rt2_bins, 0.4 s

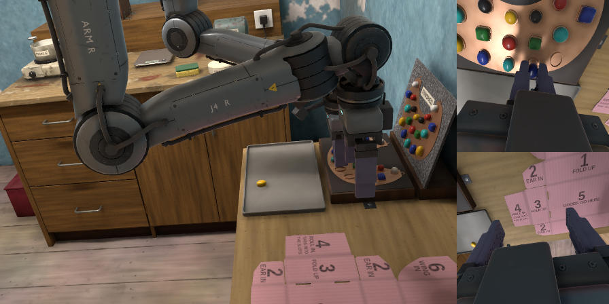R 358 -173 201, 0 0 -100, 0 -100 0, 94. L 366 106 62, 0 0 -100, 0 -100 0, 14. Base. Camera 247 -813 609, -13 87 -48, 99 7 -13

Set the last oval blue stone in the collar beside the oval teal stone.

0 128 128 128 128 128 128 0 129 128 120 128 128 128 255 128 128 128
